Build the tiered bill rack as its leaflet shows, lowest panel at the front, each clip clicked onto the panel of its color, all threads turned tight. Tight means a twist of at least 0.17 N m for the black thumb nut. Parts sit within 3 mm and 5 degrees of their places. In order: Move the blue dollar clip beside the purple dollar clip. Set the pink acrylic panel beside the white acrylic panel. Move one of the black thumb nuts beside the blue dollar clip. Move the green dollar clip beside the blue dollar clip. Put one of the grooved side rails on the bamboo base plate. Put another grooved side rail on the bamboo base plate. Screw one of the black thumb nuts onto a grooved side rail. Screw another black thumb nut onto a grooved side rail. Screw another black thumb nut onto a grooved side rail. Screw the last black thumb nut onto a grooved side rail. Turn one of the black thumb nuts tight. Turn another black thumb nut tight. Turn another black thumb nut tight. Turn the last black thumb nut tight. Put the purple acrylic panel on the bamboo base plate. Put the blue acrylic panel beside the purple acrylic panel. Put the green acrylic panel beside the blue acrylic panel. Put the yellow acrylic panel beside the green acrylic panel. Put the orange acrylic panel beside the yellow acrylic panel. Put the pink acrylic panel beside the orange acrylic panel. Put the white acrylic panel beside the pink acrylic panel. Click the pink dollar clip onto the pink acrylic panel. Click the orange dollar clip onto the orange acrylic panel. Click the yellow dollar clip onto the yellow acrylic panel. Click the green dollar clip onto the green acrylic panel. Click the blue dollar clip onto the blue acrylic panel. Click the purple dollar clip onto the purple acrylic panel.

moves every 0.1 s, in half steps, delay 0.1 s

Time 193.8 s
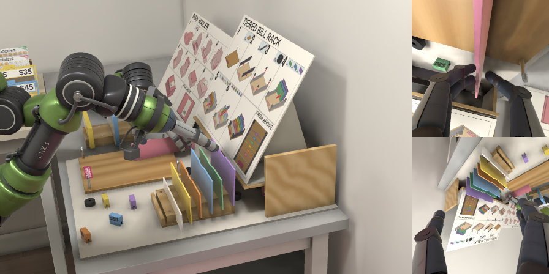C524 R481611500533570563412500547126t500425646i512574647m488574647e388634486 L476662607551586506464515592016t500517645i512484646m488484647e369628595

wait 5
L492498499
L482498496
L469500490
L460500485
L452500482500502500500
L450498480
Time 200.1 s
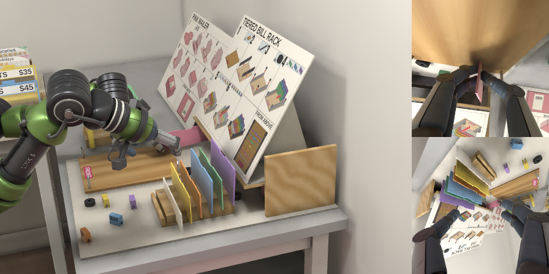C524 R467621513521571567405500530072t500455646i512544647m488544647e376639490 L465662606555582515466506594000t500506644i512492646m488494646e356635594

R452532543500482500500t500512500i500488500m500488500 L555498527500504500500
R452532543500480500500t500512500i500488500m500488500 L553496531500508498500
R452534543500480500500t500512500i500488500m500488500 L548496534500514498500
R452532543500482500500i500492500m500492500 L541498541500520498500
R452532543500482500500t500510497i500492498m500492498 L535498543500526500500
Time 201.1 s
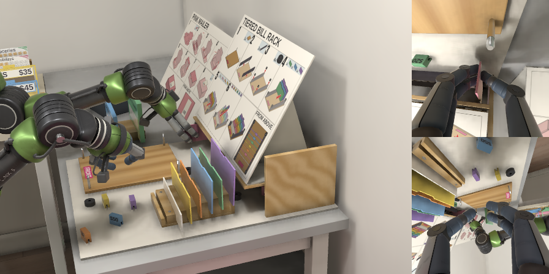C524 R446637532501572570400500502007t500490640i512514643m488514643e353641494 L482661619557582503487506599000t500506644i512492646m488494646e367630599

R455534541500482500500t500488505i500507503m500507503
R452532543500482500500i500506503m500506503
R454532543500482500500
R452532543500482500500
R452534543500482500500 Lt500476486
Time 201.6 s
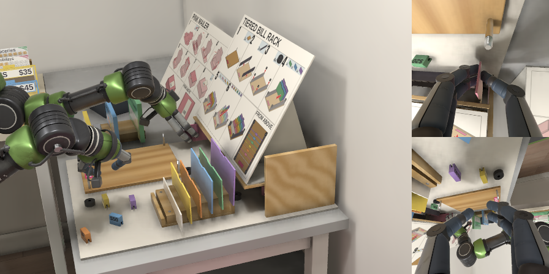C524 R436645541492572569401500488025t500479645i512520647m488520647e345641493 L482661619557582502487506599000t500506644i512492646m488494646e367630600

R452534543500482500500
R455534541500482500500
R459530539500484500500
R466528534500488500500
R472524529500492500500
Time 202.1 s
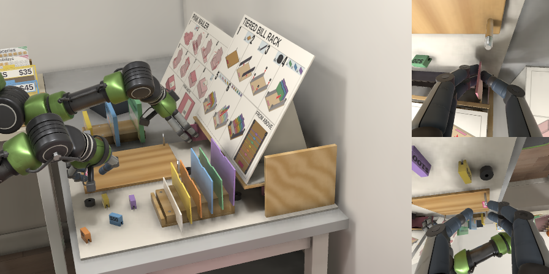C524 R427652550483572567403500476025t500478645i512520647m488520647e339640490 L482661619557582502487506599000t500507644i512492646m488494646e367630600

R481518522500494500500
R488512515
R495508507
R498504504
hold
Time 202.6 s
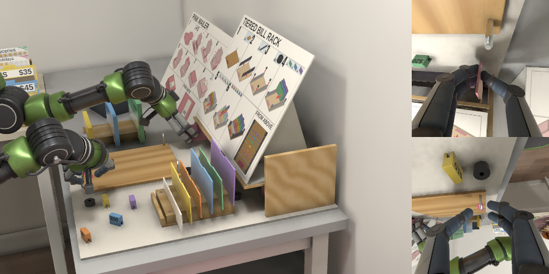C524 R424655553481572567404500473025t500478645i512520647m488520647e338640489 L482661619557582502487506599000t500507644i512492646m488494646e367630600

hold
Li500523487m500525485
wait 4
R500500498
hold
hold
hold
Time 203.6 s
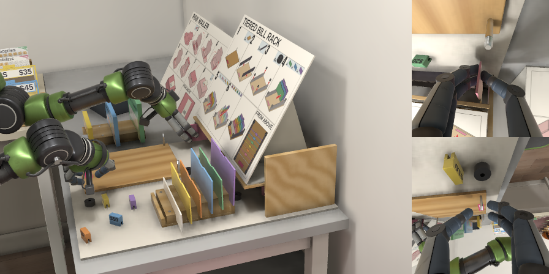C524 R425655553481572567404500473025t500478645i512520647m488520647e338640489 L482661619557582502487506599000t500507644i512492646m488494646e367630600

R496502503
R493506509
R490514513
R490518517500502498500
R492520519
R492520519
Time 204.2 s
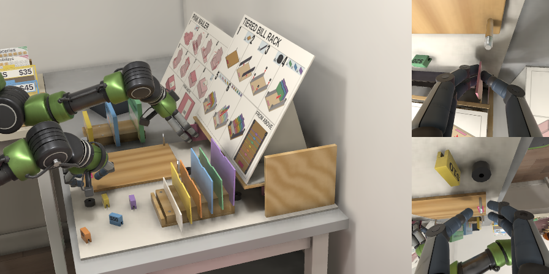C524 R423658556482572567404500474025t500478645i512520647m488520647e337639488 L482661619557582502487506599000t500507644i512492646m488494646e367630600

R494516515
R497512512
hold
hold
hold
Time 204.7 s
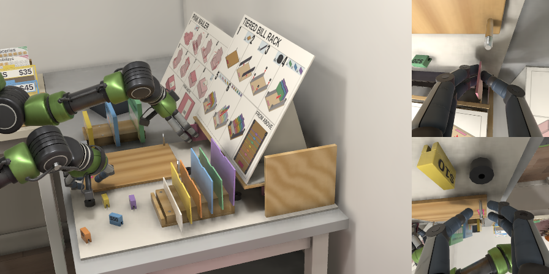C524 R423661558482572567403500474025t500478645i512520647m488520647e336639487 L482661619557582502487506599000t500507644i512492646m488494646e367630600

Rt500503500i500496500m500496500
Rt500504500i500495500m500495500 Lt500477487
Ri500495500m500495500
Rt500504500i500495500m500495500
Rt500504500i500495500m500495500
Rt500504500i500495500m500495500
Rt500504500i500495500m500495500
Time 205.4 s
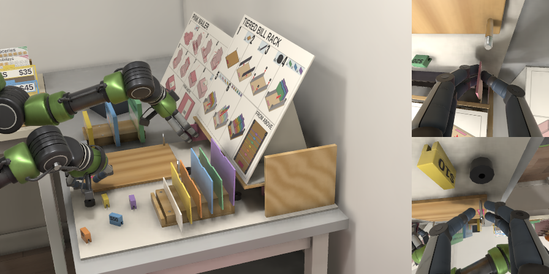C524 R423661558482572567403500474014t500483645i512514647m488514647e336639487 L482661619557582502487506599000t500507644i512492645m488494646e367630600

Rt500504501i500495500m500495500
Rt500504501i500495500m500495500
Rt500505500i500494500m500494500
Rt500506500
Rt500502499i500498499m500499499
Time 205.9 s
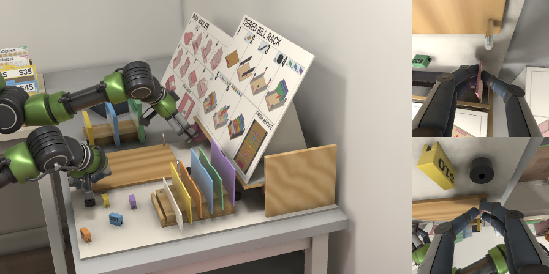C524 R423661558482572567403500474001t500489646i512508647m488507647e336639487 L482661619557582502487506599000t500507644i512492645m488494646e367630600

Rt500505497i500496497m500498498
Rt500507496i500494497m500496497
Ri500494497 Lm500526484
Rt500507497m500495498
hold
R496498498
R493498493
R489498489
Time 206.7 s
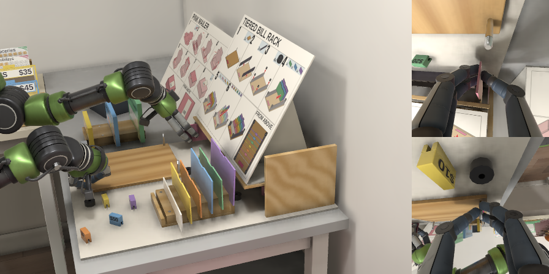C524 R423661558482572567403500474000t500491645i512506646m488505646e336639487 L482661619557582502487506599000t500507644i512492645m488494646e367630600

R486498484
R484498482 L498498500
R484498480
R484498480
R484498482
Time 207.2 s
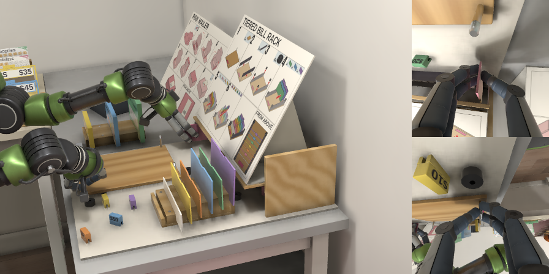C524 R420661555482572567403501474000t500491645i512506646m488505646e332638487 L482662619557582502487506599000t500507644i512492645m488494646e367630600

R486498484
R489498489
R493498493
hold
hold
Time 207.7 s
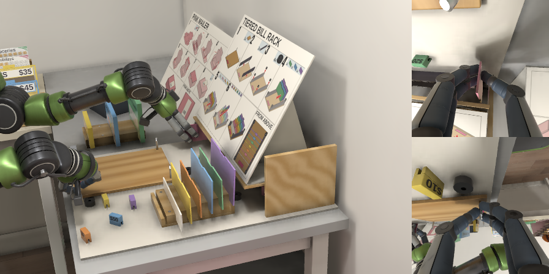C524 R418661552482572567403500474000t500491645i512506646m488505646e329637487 L482661619557582502487506599000t500507644i512492645m488494646e367630600

hold
Rt500503499i500497499m500498499
Rt500499500i500499500m500499500
Rt500498500i500502500m500502500
Rt500497500i500503500m500503500
Rt500497500i500505500m500504500
Rt500492500i500510500m500510500
Rt500487500i500515500m500516500
Rt500489500
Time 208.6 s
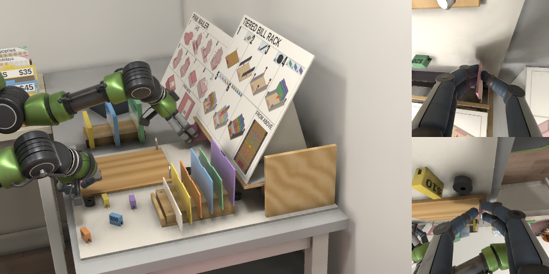C524 R418661552482572567403501474006t500487645i512511646m488509646e329637487 L482661619557582502487506599000t500507644i512492645m488494646e367630599

hold
hold
hold
hold
R499496496
R501490490
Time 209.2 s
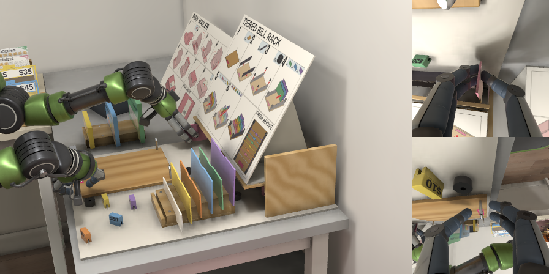C524 R418661552482572567403500474031t500476645i512523646m488523646e329637487 L482662619557582502487506599000t500507644i512492645m488494646e367630600

R502480482501502504500
R507468477507506511500
R509460477513514524500
R511456479522526537500
R514458488530536552500
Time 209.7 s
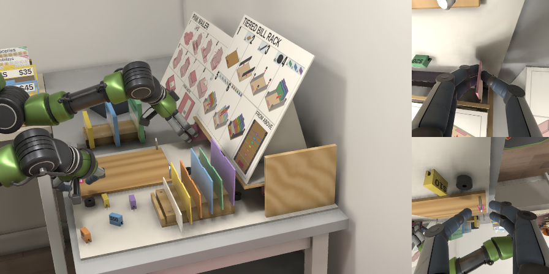C524 R419656549480568570403495477031t500476645i512523646m488523646e331638489 L482661619557582502487506599000t500507644i512492645m488494646e367630600

R514460498536544565500 Lt500478488m500526483
R520464504540550571500
R523468511541552574500
R529472514539554573500
R532476516539554573500
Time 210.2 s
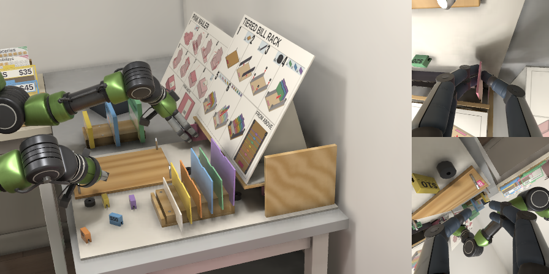C524 R423647549482537591412453502031t500476645i512523646m488523646e334639493 L482662619557582502487506599000t500507644i512493645m488494645e367630600

R536478519537556573500
R538484521537556573500
R541488523535556575500
R545492526533556575500
R549494528533558575500
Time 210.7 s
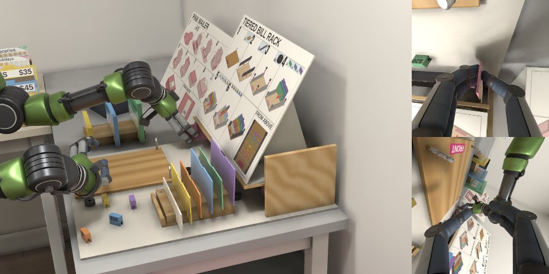C524 R433642554515505599460409510031t500476645i512523646m488523646e333639491 L482661619557582502487506599000t500507644i512493645m488494645e367630600

R551496530531560572500
R553498531531560574500
R555496531529562574500
R556496533529562574500
R556496533527562572500
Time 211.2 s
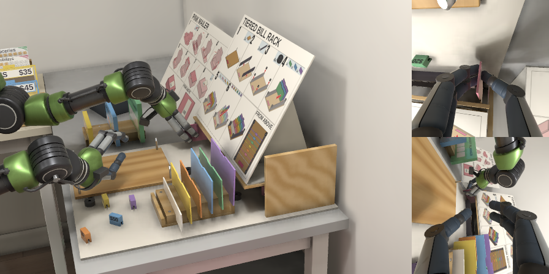C524 R445641559552502585511401495031t500476645i512523646m488523646e336639489 L482661619557582502487506599000t500507644i512493645m488494645e367630600

R556496533527564572500
R556496533525564574500
R556496533525564574500
R556494533525566574500
R556494533524566571500
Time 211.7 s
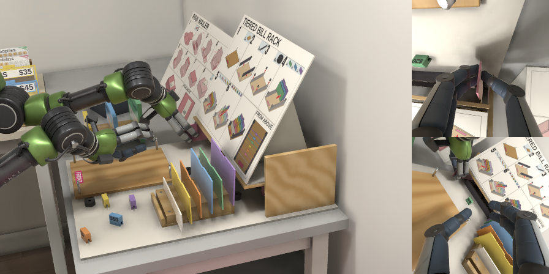C524 R458641566580525555551423461031t500476645i512523646m488523646e350641491 L482661619557582502487506599000t500507644i512493645m488494645e367630599

R555494531522566571500
R553494529522568571500
R549494526522568571500
R545494526520568571500
R543494523518568571500
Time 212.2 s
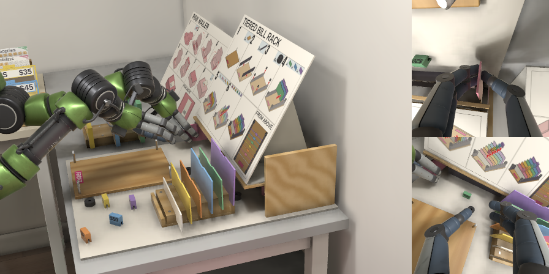C524 R472641573573566519550467420031t500476645i512523646m488523646e377637508 L482662619557582502487506599000t500507644i512493645m488494645e367630599

R540494521518570571500
R536494519518572569500
R531494514516572568500
R527494509514572566500
R519504506513566560500
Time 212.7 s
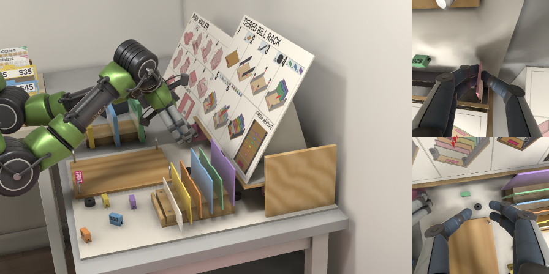C524 R480641577534594499510496401031t500476645i512523646m488523646e399626520 L482662619557582502487506599000t500507644i512493645m488494645e367630599

R513520506512556552500
R508540503510542537500
R504556500505526523500
R500560500503514512500
R498554498
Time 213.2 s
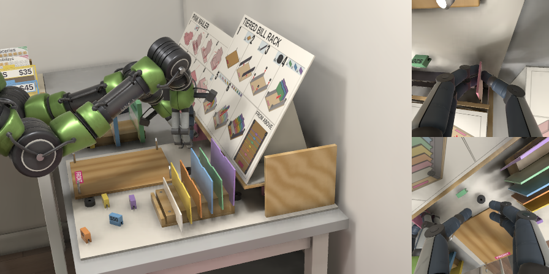C524 R482649578501600499476500403031t500476645i512523646m488523646e405622521 L482662619557582502487506599000t500507644i512493645m488494645e367630599

R498538498
R498522500
R498512500
hold
hold
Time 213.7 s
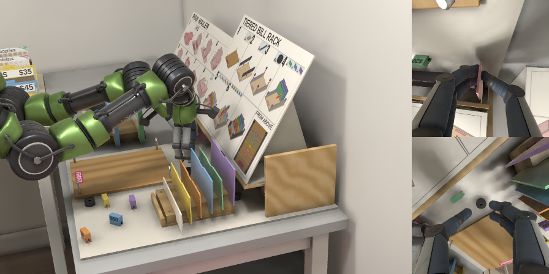C524 R482656578500600500474500403031t500476645i512523646m488523646e404623521 L482662619557582502487506599000t500507644i512493645m488494645e367630599

hold
R498506500
R496514500
R496528500
R496538501500498500500
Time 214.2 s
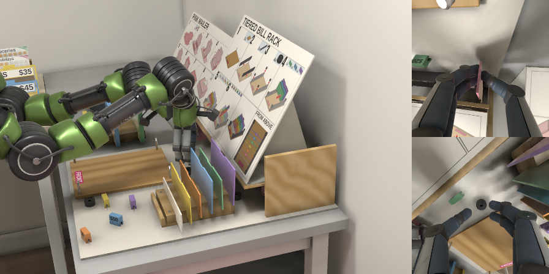C524 R482658578500600500474500403031t500476645i512523646m488523646e403623521 L482662619557582502487506599000t500507644i512493645m488494645e367630599

R498540502
R498534500
R498524500
R498516500
hold
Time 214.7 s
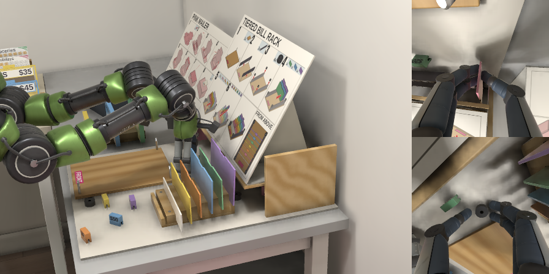C524 R482665578500600500475500403031t500476645i512523646m488523646e402624520 L482662619557582502487506599000t500507644i512493645m488494645e367630599

hold
hold
Rt500504500i500497500m500497500
Ri500496500m500496500
Rt500504500
Rt500505500i500496500m500496500
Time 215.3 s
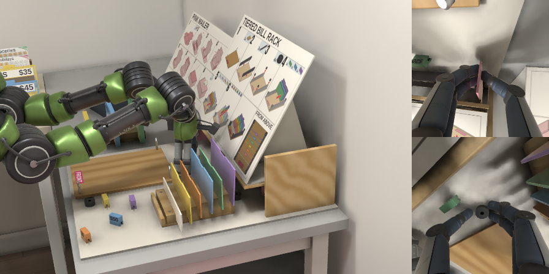C524 R482666578500600500475500403025t500479645i512520646m488520646e402624520 L482662619557582502487506599000t500507644i512493645m488494645e367630599

Rt500505500i500496500m500496500
Ri500496500m500496500
Rt500505500i500496500m500496500
Rt500499500i500496500m500501500
Ri500496500
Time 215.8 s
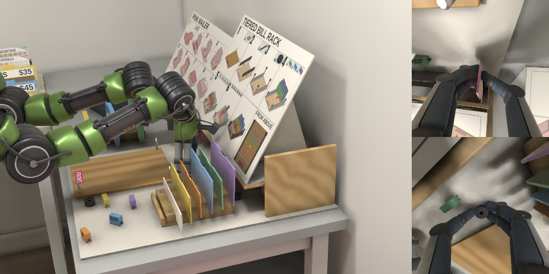C524 R482666578500600500475500403018t500482646i512516647m488518647e402624520 L482661619557582502487506599000t500507644i512493645m488494645e367630600

R498500498t500507498i500497499m500495499
Rt500513495i500494497m500490497
Rt500511496i500495498m500492498
R498498500t500511496i500494497m500492497
R498490500i500493497m500491497
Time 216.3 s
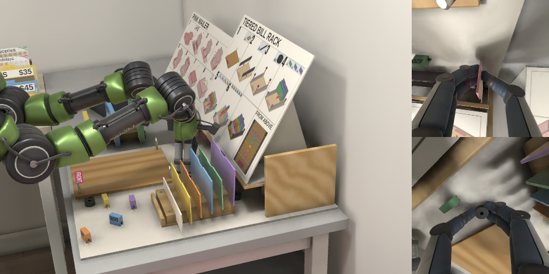C524 R482666578500600500475500403015t500484645i512515646m488518647e402624520 L482662619557582502487506599000t500507644i512493645m488494645e367630599

R498480498
R496458498500502498500i500493498m500490497
R491434493500506498500
R482408486500510500500
R469394474500514500500
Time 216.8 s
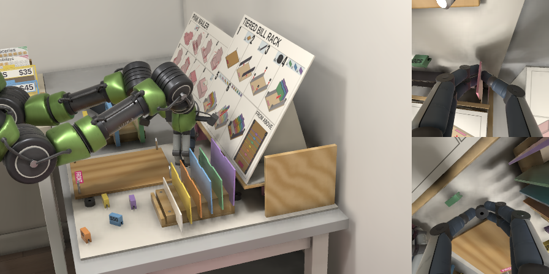C524 R481658577501600500473500404015t500484645i512515646m488518647e402624520 L482662619557582502487506599000t500507644i512493645m488494645e367630599

R453394458500518500500t500511496i500492497
R437406442500520500500t500512495i500491497m500488496
R420430426500522502500t500514494i500490496m500487495
R408452414500522502500i500489496m500486495
R401476407500522502500
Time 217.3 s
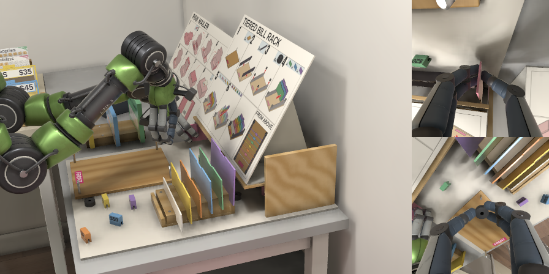C524 R467637564501600501458501409015t500485645i512515646m488518647e395629515 L482662619557582502487506599000t500507644i512493645m488494645e367630599

R397490403498522502500
R395498403498520502500
R393500402498522502500
R393502402500524502500
R397506405500526502500
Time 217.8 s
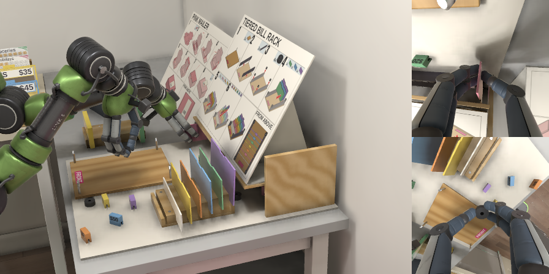C524 R447636545501600500446501416014t500485645i512515646m488518647e380637505 L482662619557582502487506599000t500507644i512493645m488494645e367630599

R408520414500526502500
R424536430498524502500
R448558451498520502500
R469576472498514500500t500509497i500493497m500489496
R485590488
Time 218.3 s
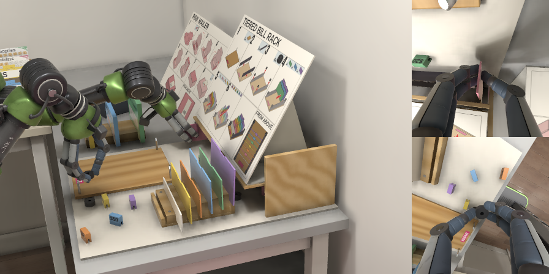C524 R430643529500600500431501427014t500485645i512515646m488518647e356641495 L482661619557582502487506599000t500507644i512493645m488494645e367630600

R493596495
R496588498i500493498
R498574500500500500500t500510496
R498552500t500512495i500492497m500488495
R498534500t500509497i500493498m500490497
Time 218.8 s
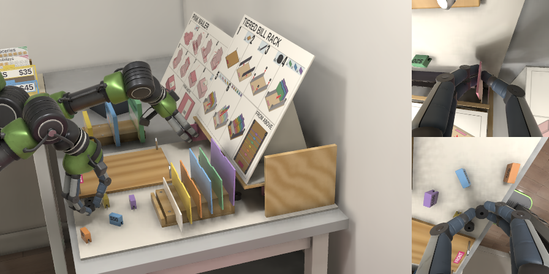C524 R429662528500600500430500429015t500484645i512515646m488517646e342640490 L482661619557582502487506599000t500507644i512493645m488494645e367630600

R498520500m500490496
R498512500
hold
hold
hold
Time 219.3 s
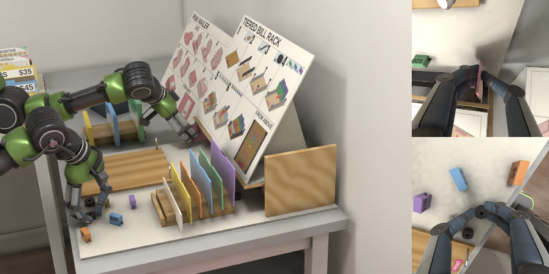C524 R429666528500600500430500429015t500484645i512515646m488517646e340640489 L482661619557582502487506599000t500507644i512493645m488494645e367630600

Rt500507497i500495498m500492497 L498504500500500498500
Rt500502499i500498499m500497499 L498510500
R500492500t500499500i500501500m500501500 L498514500500500496500
R500484498t500498500i500502500m500502500 L500514500500502496500
R507472491498502498500t500497500i500504500m500504500 L502508498500510498500
R515464478496504498500t500496500i500505500m500504500 L506504499500518498500
